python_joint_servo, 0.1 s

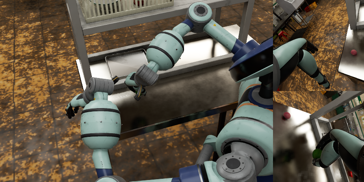R joints 116 19 -112 107 73 -96 89, 530 -105 92, -6 -41 -91, 98 -20 2, 30, tips 15 24 124, 21 69 125, 4 69 125, -12 63 122. L joints 75 31 -49 101 48 -103 49, 607 151 149, 0 0 -100, -100 0 0, 96, tips 15 12 123, 21 -106 124, 4 -106 125, -13 -107 122. Torso joints 165. Camera 22 736 960, 40 -64 -66, -88 -47 -7
right.servo_j([2.025, 0.324, -1.957, 1.876, 1.267, -1.672, 1.552])
right.gripper.move(0.030)
right.move_thumb(0.015, 0.024, 0.124)
right.move_index(0.021, 0.069, 0.125)
right.move_middle(0.004, 0.069, 0.125)
right.move_ring(-0.012, 0.063, 0.122)
left.servo_j([1.315, 0.542, -0.860, 1.766, 0.842, -1.791, 0.856])
left.gripper.move(0.096)
left.move_thumb(0.015, 0.012, 0.123)
left.move_index(0.021, -0.106, 0.124)
left.move_middle(0.004, -0.106, 0.125)
left.move_ring(-0.013, -0.107, 0.122)
torso.move(0.165)

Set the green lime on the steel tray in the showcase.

right.servo_j([2.041, 0.406, -2.005, 1.852, 1.239, -1.666, 1.456])
right.gripper.move(0.015)
right.move_thumb(0.016, 0.038, 0.121)
right.move_index(0.020, 0.060, 0.123)
right.move_middle(0.005, 0.063, 0.123)
left.servo_j([1.313, 0.542, -0.861, 1.767, 0.841, -1.790, 0.857])
torso.move(0.166)
